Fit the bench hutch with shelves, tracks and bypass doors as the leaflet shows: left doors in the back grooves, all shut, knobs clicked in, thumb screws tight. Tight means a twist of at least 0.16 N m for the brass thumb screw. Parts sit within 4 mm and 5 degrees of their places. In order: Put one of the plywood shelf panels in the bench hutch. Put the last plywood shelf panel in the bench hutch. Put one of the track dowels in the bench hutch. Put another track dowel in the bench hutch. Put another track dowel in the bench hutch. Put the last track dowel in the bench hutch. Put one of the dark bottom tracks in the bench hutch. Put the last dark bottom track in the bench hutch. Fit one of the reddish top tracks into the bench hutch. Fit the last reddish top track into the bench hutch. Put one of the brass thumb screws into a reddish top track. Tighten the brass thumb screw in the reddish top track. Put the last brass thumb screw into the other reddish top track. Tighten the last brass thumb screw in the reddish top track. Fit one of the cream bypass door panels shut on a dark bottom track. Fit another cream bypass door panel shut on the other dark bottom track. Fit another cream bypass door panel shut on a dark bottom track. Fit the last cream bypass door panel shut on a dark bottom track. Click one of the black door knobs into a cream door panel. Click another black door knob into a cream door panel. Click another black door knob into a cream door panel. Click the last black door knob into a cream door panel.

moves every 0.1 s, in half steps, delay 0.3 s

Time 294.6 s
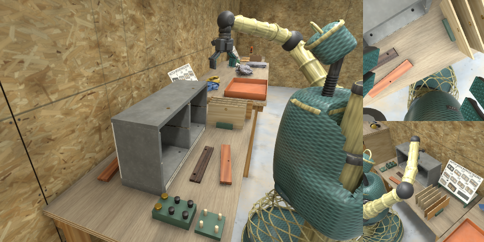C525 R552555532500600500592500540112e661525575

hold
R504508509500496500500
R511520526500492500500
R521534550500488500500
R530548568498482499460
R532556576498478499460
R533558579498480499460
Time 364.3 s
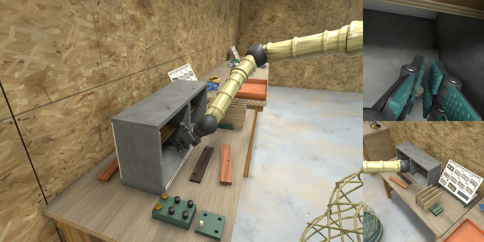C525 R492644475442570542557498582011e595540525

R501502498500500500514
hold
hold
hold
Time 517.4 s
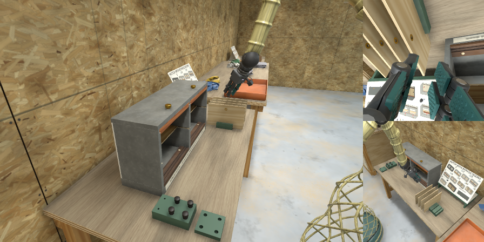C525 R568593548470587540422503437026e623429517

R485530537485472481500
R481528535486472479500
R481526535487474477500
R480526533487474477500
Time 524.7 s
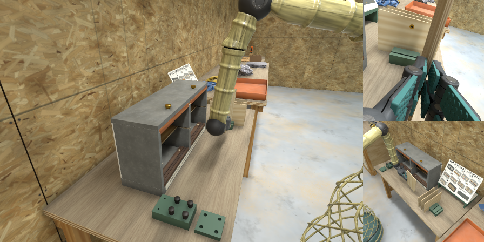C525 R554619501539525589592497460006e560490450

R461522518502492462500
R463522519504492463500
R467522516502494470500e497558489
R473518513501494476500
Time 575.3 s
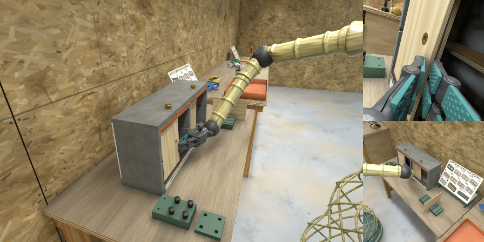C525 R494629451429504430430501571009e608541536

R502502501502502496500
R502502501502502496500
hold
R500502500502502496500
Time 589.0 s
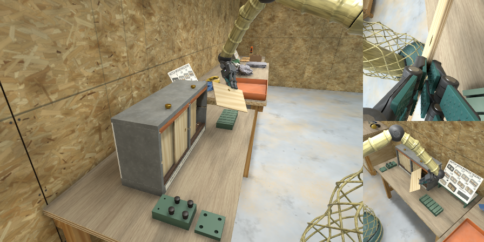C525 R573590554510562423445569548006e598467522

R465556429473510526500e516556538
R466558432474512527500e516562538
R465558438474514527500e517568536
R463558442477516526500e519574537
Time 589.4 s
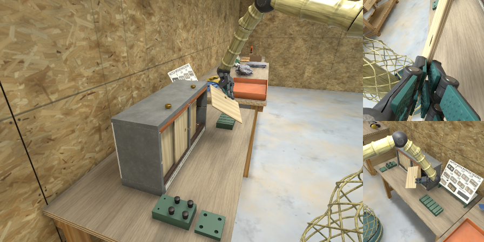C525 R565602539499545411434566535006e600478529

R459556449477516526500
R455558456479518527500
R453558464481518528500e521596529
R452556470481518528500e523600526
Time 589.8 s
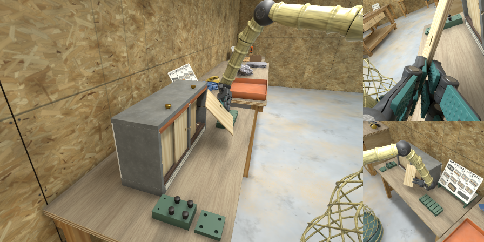C525 R557615526483527405424558530006e603493536

R457550479484516526500
R463540485487514520500
R476520490493508512500
hold
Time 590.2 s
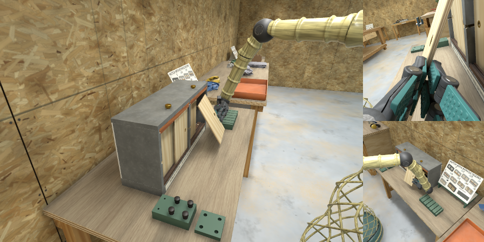C525 R547627520469508405417547531006e606514540

hold
hold
hold
R499500497
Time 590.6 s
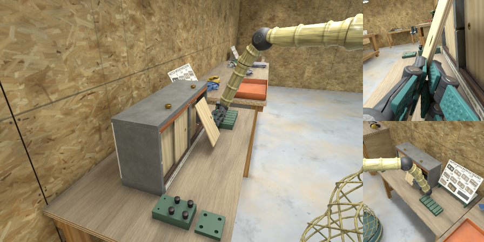C525 R544630519466504406416543533006e606519539

hold
hold
R486496504
R472496510
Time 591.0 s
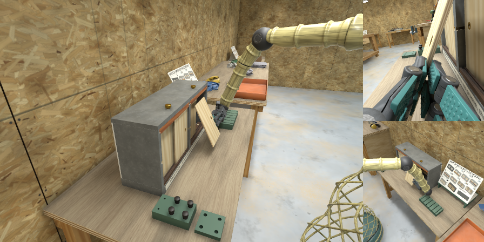C525 R544630518466504406416543533006e606519539

R468494510
R473490508497500501500
R484488505
R496488500
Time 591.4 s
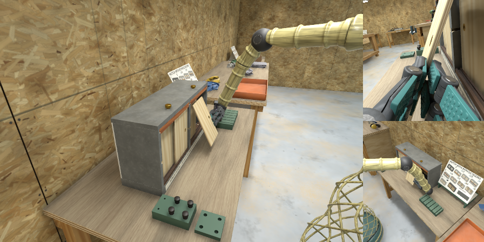C525 R540629520466504406416544532006e604521538

R505492496499498502500e507494504
R509494496e506500506
R505496498e505498503
R501496498499502502500
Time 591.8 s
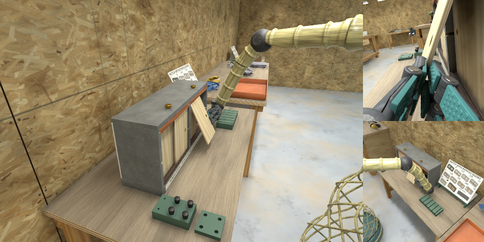C525 R538627521466503406416543532006e604521538

R493496501503504508500
R486500504507506513500
R484502505509510514500
R484502505509514514500
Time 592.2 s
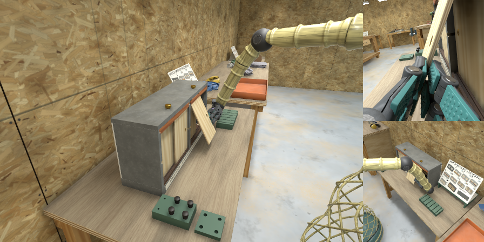C525 R538627521466503406415542533006e605520538

R484502505509516514500
R484500505509518514500
R484500505507518513500
R486498504506516510500
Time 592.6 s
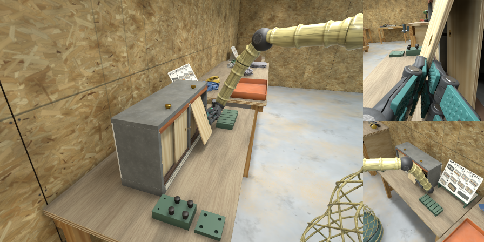C525 R534628522458506409415532541006e606520539

R494500503503510506500
R497498501501506503500
R500498500
hold
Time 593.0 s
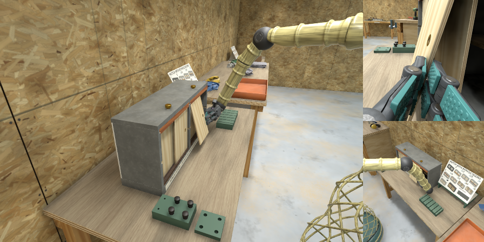C525 R531629524451507413417524550007e607518541

R500498500499504502500
R495498502502510505500
R488496505503516511500
R483494507504520514500
R481494506504522514500
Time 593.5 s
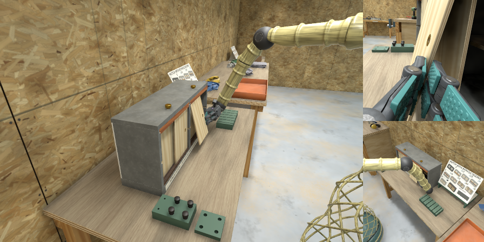C525 R531629524449507414417523551007e608518541

R483496507504522514500e526500518
R480496508504522514500
R481498506504522514500
R486500506503518511500
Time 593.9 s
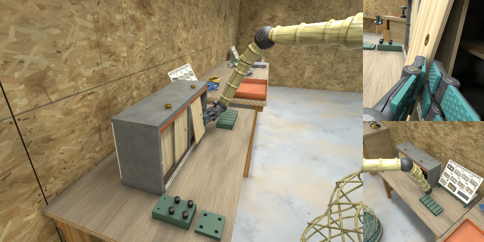C525 R528629525439506421422513562008e611518544

R492500503500514504500
R497500501497508501500
hold
hold
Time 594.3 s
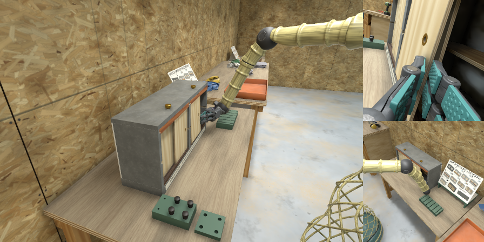C525 R524629527430502429429503570009e614519546

hold
R498498499499502497500
R499498502502502496500
R499498502505502496500
R499500502506504497500
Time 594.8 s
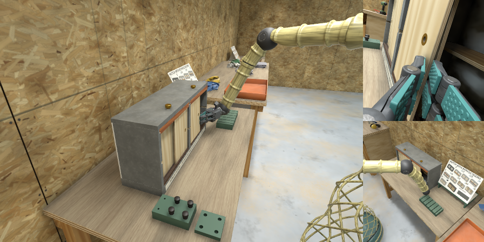C525 R524629527429502430430502572009e614519546

hold
R498502499
R497502501504502497500
hold
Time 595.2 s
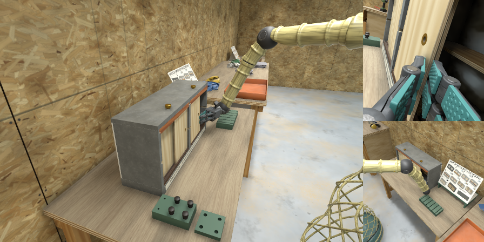C525 R524628527428504430430501572009e614518546

R497502501
R497502501505502498500
hold
hold
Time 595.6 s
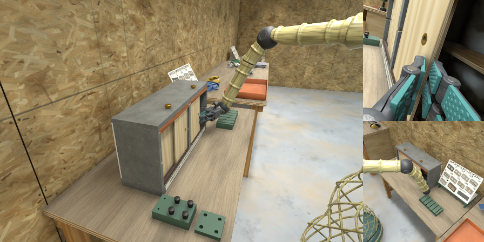C525 R524629528428504430430501572009e614518546

R497502501
R497502501505502498500
hold
R497502501504504500500
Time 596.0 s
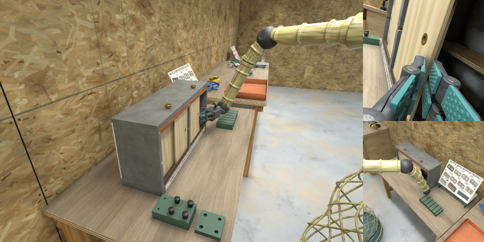C525 R523629528428505430430500572009e614518546

R496502500504502502500
R494500499503502504500
R495500497498502504500
R497502496496502503500
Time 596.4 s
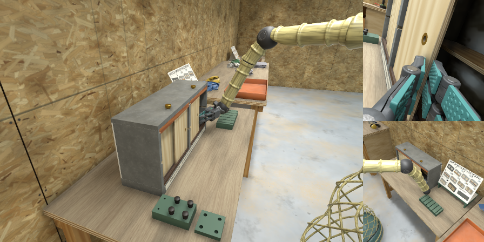C525 R523629528428506431430497572009e614518545

R500504496495502502500
R501504494494502499500
hold
R501500498
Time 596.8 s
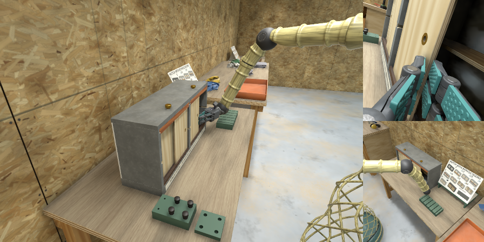C525 R522630528429504430430498571009e613520545

R501500498498502499500
hold
R501500498500502500510
hold
R500500500
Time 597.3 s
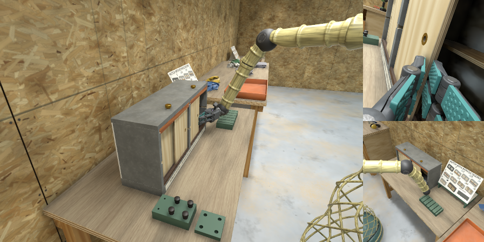C525 R523630527428503430430499572009e613521545

hold
R502498501
R514498507
R527498512
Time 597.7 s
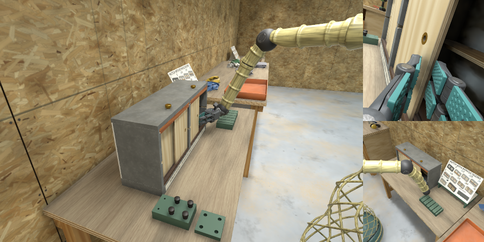C525 R523631528428503431431499572019e613521545

R540498489e525488518
R539498457500502500500
R508498429500506500500
R473498414499508502500
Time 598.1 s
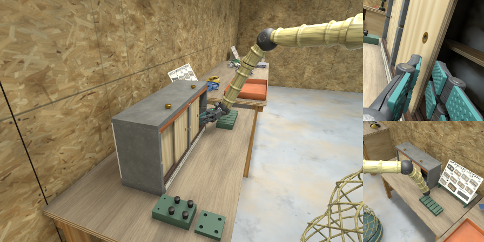C525 R527631529428503431431499572019e616520547

R458500408499508502500e477500483
R459500411500510500500e478506486
R461498416500510500500e474504482
R461500420500508500500e473506479
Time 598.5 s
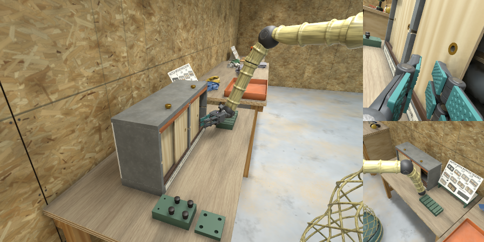C525 R526631514424502434434499576019e614518546

R463496451499506502500e476504481
R473504483e484510487
R491498522500500500500e500500500
R507498547e516498513
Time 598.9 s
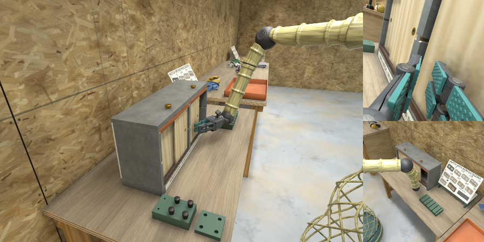C525 R517631497420501440440499580019e609519542

R517498561
R523500564
R524498567
R525498568
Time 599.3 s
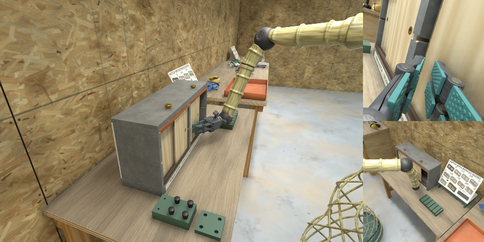C525 R517631502420501440440499580017e611519544

R525498568
R525498568
R521500559e527506517
R519500551e522508514
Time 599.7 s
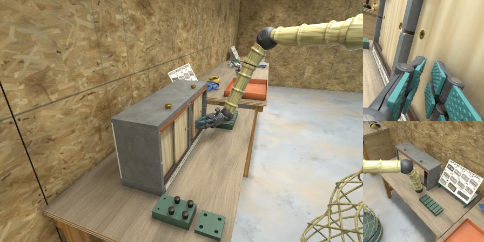C525 R522631515420501440440499580017e615519547

R515500544
R514498537
R508498523
hold
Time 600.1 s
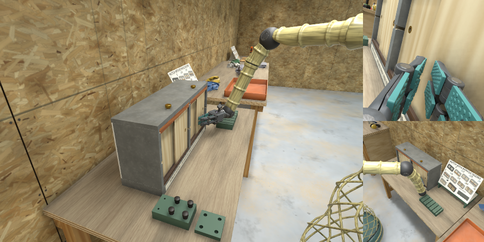C525 R527631527420501440440499580017e619520549

hold
hold
R520496492
R542494481501502498500
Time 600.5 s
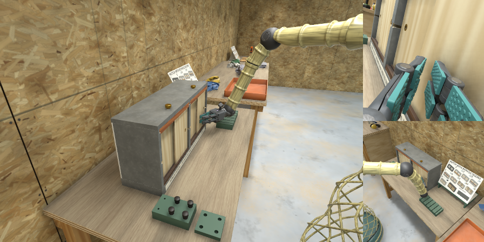C525 R528631531420501440440499580017e620520550

R547496459501506494500
R533498434504512488500e527466517
R505504410507518483500
R484510401509524478500
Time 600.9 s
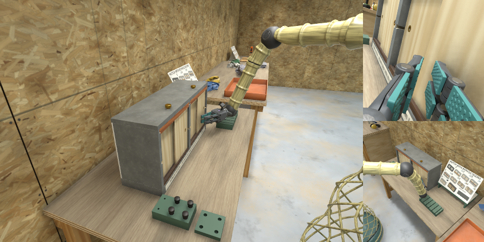C525 R534630528419502441441499581019e624516552

R478514396509526475500
R478512396507528474500
R479512394507528474500
R477510393508526472515
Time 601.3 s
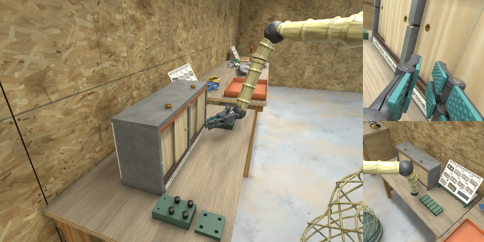C525 R534632509412516455455502589019e624510552

R479508394506526472500
R478506391506526472500
R480506392504526471500
R482504393504526471500e400470407
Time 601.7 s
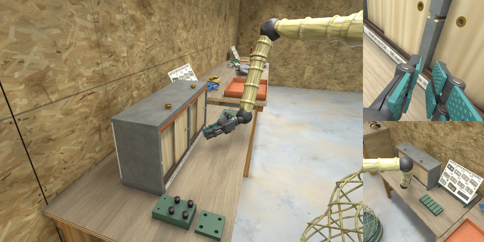C525 R529635486410535474474504596029e612507544

R484502394505524469500e403464397
R485498392503522468500
R485494391504520466500
R487492391503518465500
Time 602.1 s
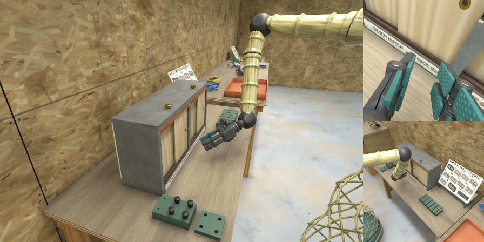C525 R526636464416554492494505600034e591501525

R485488392501518464500e434438368
R484486394501516464500e445436365
R483486396499516463500e453440362
R478488396496516464500
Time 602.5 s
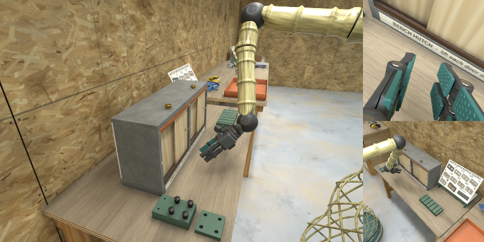C525 R523635440432573504508502600034e574489498

R473492402494516465500
R468496406493516467500e481480404
R463498412490516468500e486530470
R461504420488516467500e488554498
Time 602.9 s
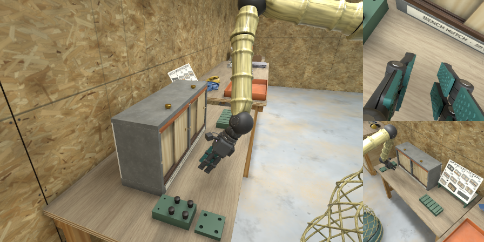C525 R520633418454588509520500598034e566478469

R455508427486514466500e486568497
R453510426486512466500e485582494
R458512437489508469500
R466512453491504475500
